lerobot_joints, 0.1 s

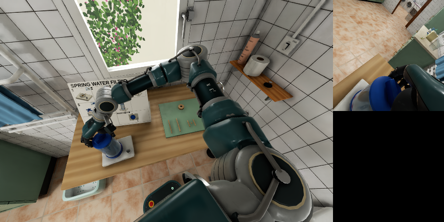R joints 92 26 -105 106 94 -39 -10, 439 107 177, -1 0 -100, 5 100 0, 79, tips 16 1 125, 21 95 125, 3 95 125, -13 89 122, -27 90 109. Torso joints 807. Base. Head -31 53. Camera 117 -41 660, 51 -31 -80, -51 -86 0
{"j1.pos": 91.9, "j2.pos": 26.2, "j3.pos": -105.2, "j4.pos": 106.2, "j5.pos": 94.2, "j6.pos": -39.4, "j7.pos": -10.5, "grip.pos": 82, "thumb_x.pos": 16.0, "thumb_y.pos": 0.9, "thumb_z.pos": 124.8, "index_x.pos": 21.1, "index_y.pos": 95.3, "index_z.pos": 125.1, "middle_x.pos": 3.4, "middle_y.pos": 94.7, "middle_z.pos": 125.1, "ring_x.pos": -12.8, "ring_y.pos": 89.2, "ring_z.pos": 122.0, "little_x.pos": -27.4, "little_y.pos": 90.4, "little_z.pos": 108.8, "t1.pos": 807.1, "forward.pos": 0.0, "left.pos": 0.0, "turn_left.pos": 0.0, "pan.pos": -30.9, "tilt.pos": 53.0}

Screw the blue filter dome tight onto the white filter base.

{"j1.pos": 104.6, "j2.pos": 22.5, "j3.pos": -119.6, "j4.pos": 111.9, "j5.pos": 78.7, "j6.pos": -27.9, "j7.pos": 23.9, "grip.pos": 67, "thumb_x.pos": 16.6, "thumb_y.pos": 15.5, "thumb_z.pos": 124.7, "index_x.pos": 20.3, "index_y.pos": 84.0, "index_z.pos": 126.1, "middle_x.pos": 3.5, "middle_y.pos": 90.7, "middle_z.pos": 125.1, "ring_x.pos": -12.8, "ring_y.pos": 89.0, "ring_z.pos": 122.0, "little_x.pos": -27.3, "little_y.pos": 90.4, "little_z.pos": 108.9, "t1.pos": 804.7, "forward.pos": -0.2, "left.pos": -0.1, "turn_left.pos": 0.0, "pan.pos": -30.9, "tilt.pos": 53.0}
